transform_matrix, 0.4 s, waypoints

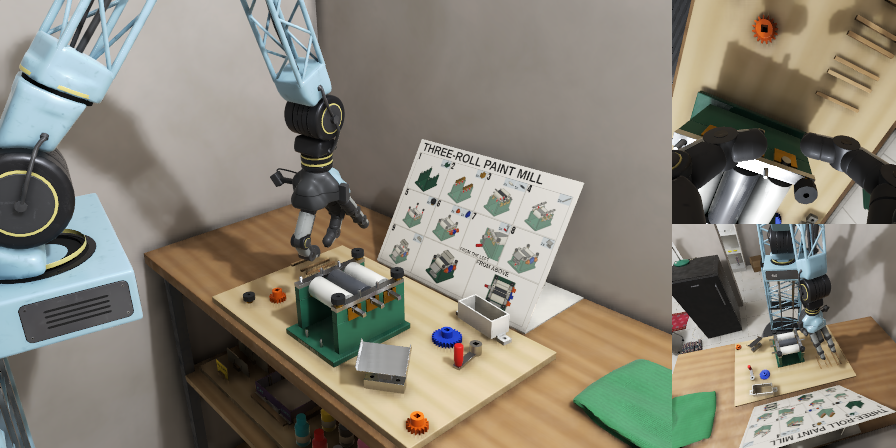R 556 118 142, 0 6 -100, 84 54 4, 28, tips 0 -27 158, 30 124 157, 0 24 160, -30 122 159. Base. Camera 84 -971 720, 39 83 -41, 89 -45 -6
matrix: -0.545 0.839 0.004 0.556 0.837 0.544 0.062 0.118 0.049 0.037 -0.998 0.142; gripper: 0.028; thumb: 0.000 -0.027 0.158; index: 0.030 0.124 0.157; middle: 0.000 0.024 0.160; ring: -0.030 0.122 0.159
base: 0.000 0.000 0.000

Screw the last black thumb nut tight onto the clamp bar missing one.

matrix: -0.941 0.311 -0.135 0.501 0.300 0.949 0.099 0.157 0.159 0.052 -0.986 0.115; gripper: 0.027; middle: 0.000 0.025 0.160; ring: -0.030 0.125 0.157
